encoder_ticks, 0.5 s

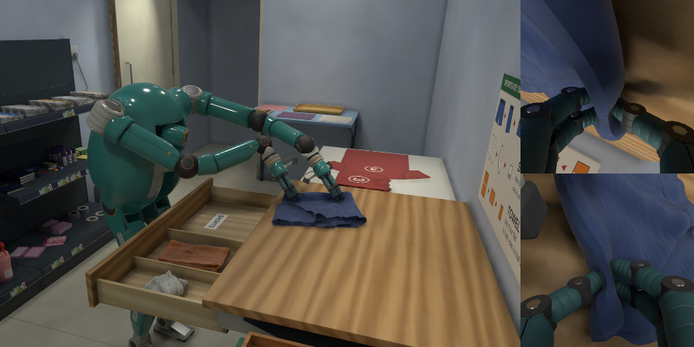R joints 75 -6 -33 58 -6 -84 118, 646 83 886, 68 -12 -73, 25 -89 38, 4, tips 0 -11 144, 12 10 145, -12 10 145. L joints 84 37 -62 52 57 -44 -27, 783 170 888, 69 -13 -72, -24 89 -38, 5, tips 0 10 143, 12 -13 145, -12 -11 145. Torso joints 458. Base. Camera 1216 -1248 1476, -45 83 -33, 87 49 3
2899,1981,1673,2712,1974,1089,3385,4,0,-11,144,12,10,145,-12,10,145,2998,2468,1338,2635,2694,1547,1739,5,0,10,143,12,-13,145,-12,-11,145,458,0,0,2048

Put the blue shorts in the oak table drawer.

2911,1987,1686,2730,1981,1066,3370,0,0,10,133,12,-5,138,-12,-5,138,3015,2472,1345,2641,2701,1525,1734,1,0,-9,133,12,4,139,-12,5,138,458,0,0,2048
